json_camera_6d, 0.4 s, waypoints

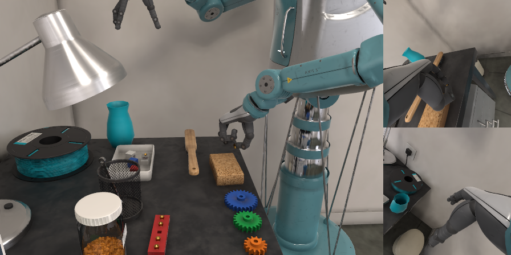R -160 -304 987, 0 93 38, -100 2 -4, 96, tips 15 -12 123, 21 106 124, 4 106 125. L 111 57 878, 0 93 38, 80 23 -56, 0, tips 18 -36 105, 19 -55 107, 7 -44 65. Camera 413, 0 -93 -38
{"right": {"position": [-0.160, -0.304, 0.987], "rotation": [0.049, 0.376, -0.925, -0.999, 0.022, -0.044], "gripper": 0.096, "thumb": [0.015, -0.012, 0.123], "index": [0.021, 0.106, 0.124], "middle": [0.004, 0.106, 0.125]}, "left": {"position": [0.111, 0.057, 0.878], "rotation": [0.603, -0.302, 0.739, 0.798, 0.227, -0.558], "gripper": 0.000, "thumb": [0.018, -0.036, 0.105], "index": [0.019, -0.055, 0.107], "middle": [0.007, -0.044, 0.065]}}

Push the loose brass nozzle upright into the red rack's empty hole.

{"right": {"position": [-0.160, -0.304, 0.987], "rotation": [0.048, 0.376, -0.926, -0.999, 0.019, -0.044], "gripper": 0.096, "thumb": [0.015, -0.012, 0.123], "index": [0.021, 0.106, 0.124], "middle": [0.004, 0.106, 0.125]}, "left": {"position": [0.094, 0.053, 0.799], "rotation": [0.524, -0.319, 0.790, 0.852, 0.198, -0.485], "gripper": 0.000, "thumb": [0.018, -0.038, 0.105], "index": [0.019, -0.052, 0.106], "middle": [0.007, -0.044, 0.065]}}
